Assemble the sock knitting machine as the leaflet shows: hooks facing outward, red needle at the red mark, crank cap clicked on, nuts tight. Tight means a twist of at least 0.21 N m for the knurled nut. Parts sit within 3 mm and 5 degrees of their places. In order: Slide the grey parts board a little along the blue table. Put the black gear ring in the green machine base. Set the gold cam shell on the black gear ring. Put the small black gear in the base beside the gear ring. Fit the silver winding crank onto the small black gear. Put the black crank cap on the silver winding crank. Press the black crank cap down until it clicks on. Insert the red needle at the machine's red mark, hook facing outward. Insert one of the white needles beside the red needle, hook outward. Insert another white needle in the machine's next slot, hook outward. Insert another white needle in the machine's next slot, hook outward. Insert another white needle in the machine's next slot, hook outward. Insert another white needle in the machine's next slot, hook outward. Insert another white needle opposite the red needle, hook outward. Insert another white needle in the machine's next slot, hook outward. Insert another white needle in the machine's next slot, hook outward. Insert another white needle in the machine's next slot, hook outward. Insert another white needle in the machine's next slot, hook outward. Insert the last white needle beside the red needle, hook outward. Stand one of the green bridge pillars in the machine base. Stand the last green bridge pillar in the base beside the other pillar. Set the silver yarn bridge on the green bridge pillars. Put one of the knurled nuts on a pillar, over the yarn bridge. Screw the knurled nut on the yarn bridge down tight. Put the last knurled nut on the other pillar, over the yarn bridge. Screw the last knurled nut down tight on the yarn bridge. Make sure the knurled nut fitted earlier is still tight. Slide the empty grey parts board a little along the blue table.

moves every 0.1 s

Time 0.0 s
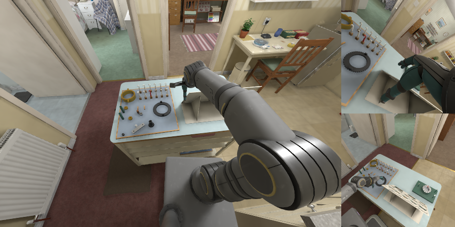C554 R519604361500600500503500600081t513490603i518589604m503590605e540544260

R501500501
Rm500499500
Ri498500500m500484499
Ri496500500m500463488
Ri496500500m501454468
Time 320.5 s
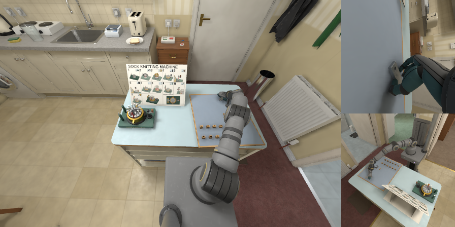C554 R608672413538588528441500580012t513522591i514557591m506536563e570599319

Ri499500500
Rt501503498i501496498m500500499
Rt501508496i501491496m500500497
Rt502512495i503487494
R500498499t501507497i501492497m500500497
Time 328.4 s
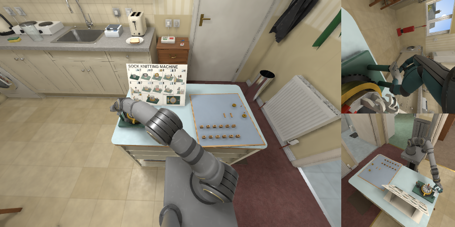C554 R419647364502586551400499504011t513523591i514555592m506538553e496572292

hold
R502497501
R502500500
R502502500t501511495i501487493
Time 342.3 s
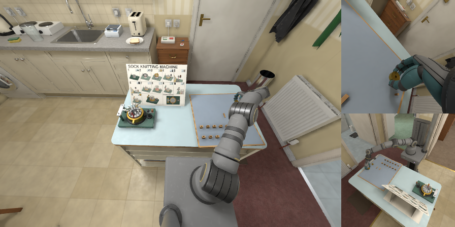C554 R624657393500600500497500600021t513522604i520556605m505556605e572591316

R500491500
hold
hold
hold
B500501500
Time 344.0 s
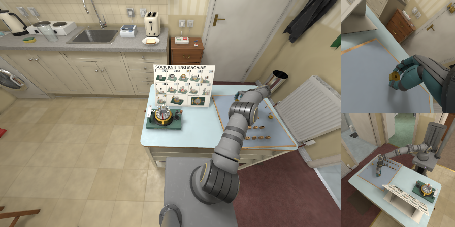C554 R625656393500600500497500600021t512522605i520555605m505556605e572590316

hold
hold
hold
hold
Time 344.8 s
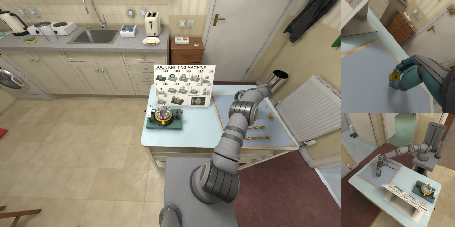C554 R622654392500600500495500600021t512522605i520555605m505556605e570588316

R448477487500473500500
R433482483500465500500
R424485482500461500500
R421488480499459500500e473470491
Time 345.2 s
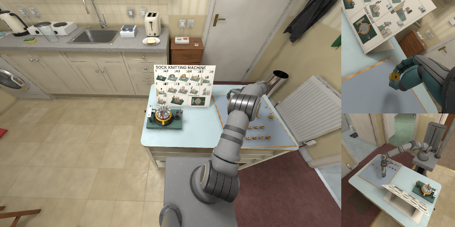C554 R604648388501600501462500592021t512522605i520555605m505556605e563576313

R420489480499459501500e473475492
R420490480499459501500
R420490480499459501500
R420490480499458501500
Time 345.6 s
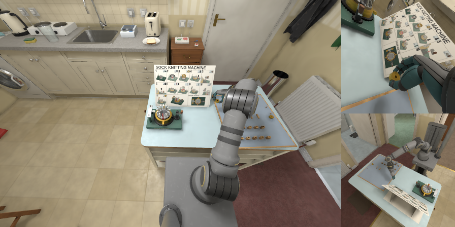C554 R578644382501600501425500566021t512522605i520555605m505556605e554568310

R420490479499458501500
R420491479499458501500
R420490479500458500500
R420490480500459500500e473493496
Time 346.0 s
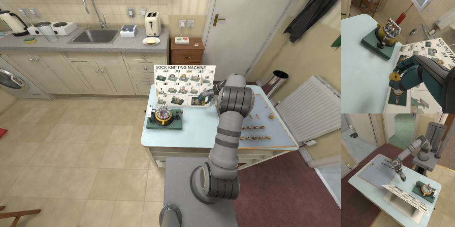C554 R552641375500600500403500525021t512522605i520555605m505556605e547563307

R420490480499459500500e472496497
R420490480499459500500e472499499
R421490480499459501500e473501500
R421490480500459501500
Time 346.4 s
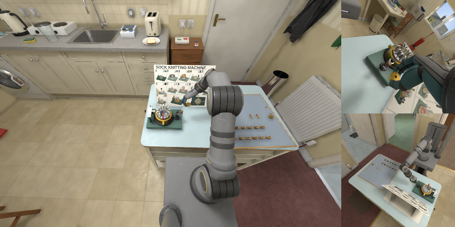C554 R526638369500600500402500479021t512522605i520555605m505556605e538562306

R422490480500459501500
R421490480500459500500
R422490480500459500500
R421491480500459500500
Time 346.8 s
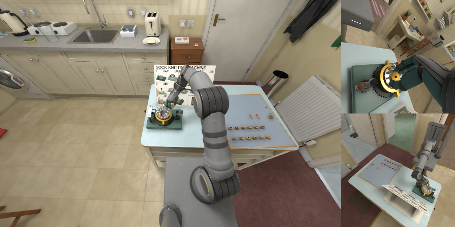C554 R500635362500600500422500437021t512522605i520555605m505556605e529564307

R423492480499460500500
R426496481499462500500
R433501482500465501500
R449510486500474501500
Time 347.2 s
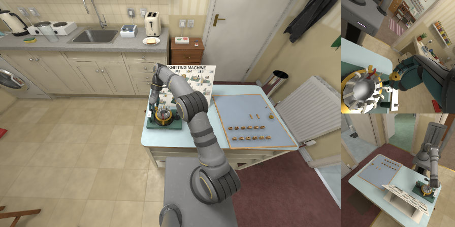C554 R475633356501600500456500410021t512522605i520555605m505556605e517575312

R467517491500483501500
R484515496
hold
hold
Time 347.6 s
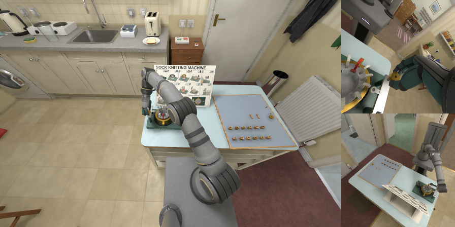C554 R467638354500600500470500405021t512522605i520555605m505556605e511583313

R501500500
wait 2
R502500499500500499500
hold
R502501499
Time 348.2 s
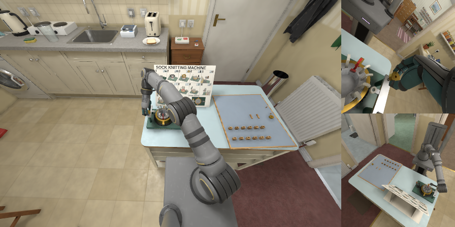C554 R467638354501600500470500405021t512522605i520555605m505556605e511582313

R501502499
R501503500
R501503500
R501503500
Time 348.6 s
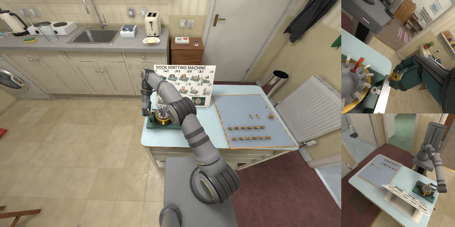C554 R467639354501600500470500405021t512522605i520555605m505556605e511583313

R501503500
R501503500
R501504500
hold
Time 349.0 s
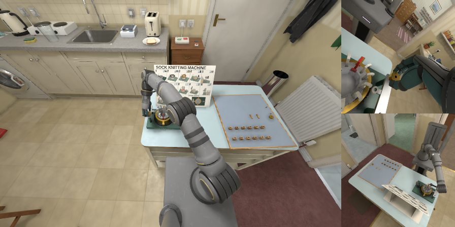C554 R467641354501600500470500405021t512522605i520555605m505556605e511583313

hold
hold
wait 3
R502499499
hold
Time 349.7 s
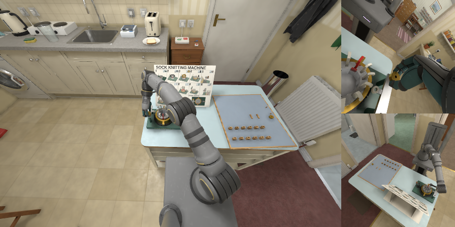C554 R467641354501600500470500405021t512522605i520555605m505556605e511583313

hold
R502499500
hold
hold
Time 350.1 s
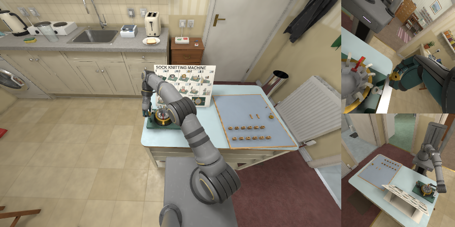C554 R467641354501600500470500405021t512522605i520555605m505556605e511583313

R501500500
R501502500
R501503500
R501503500500502500500
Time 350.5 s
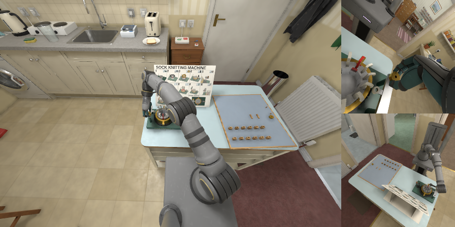C554 R467642354501600500470500405021t512522605i520555605m505556605e511583313

R501502500500511500500e501491496
R501500500500525500500
R501499500500543500500
R501499500500559500500
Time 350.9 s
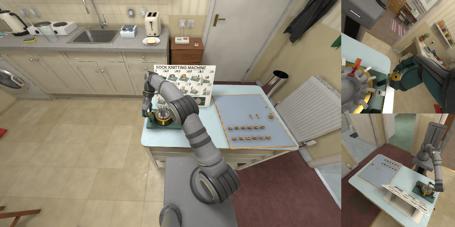C554 R467643354501600500450500414021t511522605i520555605m505556605e513577311

R500499500500569500500
R501499500500573500500e519450460
R501499501500574500500
R501499501500575500500
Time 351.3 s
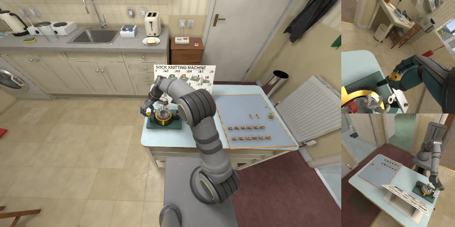C554 R467642354501600499403500475021t512521605i520555605m505555605e519561300

R501499501500575500500t503514496m500495498
R502500501500574500500
R502500501501566500500
R502500500501557500500
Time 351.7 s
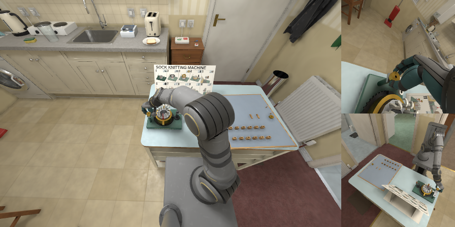C554 R467643354500600498416501554021t512522604i520556605m506556605e521552286

R501500501501550500500
R501500501501549500500t501512497i499492498m500493498
R501501501501549500500
R501500501502551499500
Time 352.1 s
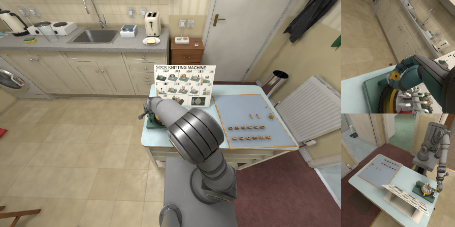C554 R467643354498600497459502591021t513523604i520556605m506556605e510553274

R501498502502557498500e427552443
R501497502502565498500
R500497502502571498500
R501498501502574498500
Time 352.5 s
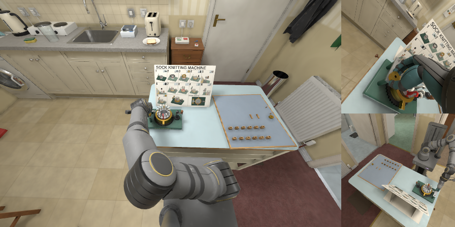C554 R467643355497600498526502596021t513521605i520555605m506555605e488571259

R501499501501575498500
R501499500501575498500
R502499500500575497500
R502499500500573497500t505514496i498495498m499495498
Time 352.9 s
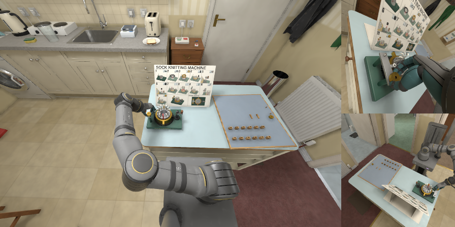C554 R467643354497600502589502545021t510521604i520554605m506555605e479589268

R502499500499554497500
R503499500499531498500
R503499500
hold
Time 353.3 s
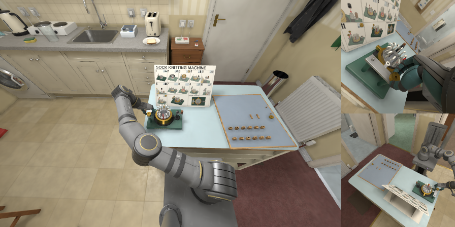C554 R467643354499600502600501499021t512521604i519555605m505556605e481594283

hold
R502499500
R502499500499496499500t502508498i500497499m500497499
R502499500499489499500t500501500i500499500m500499500
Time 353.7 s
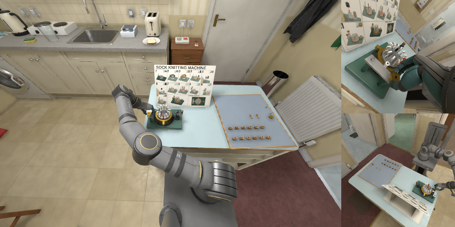C554 R467643354499600502600501499022t512521604i519555605m505555605e481594283

R501499500499474499500t500499500i500501500m500501500e493496472
R500499500499455499500t500499500i500502500m500502500
R500499499499438499500t500499500i500503500m500503500
R500499498499428499500t500498500i500503500m500503500
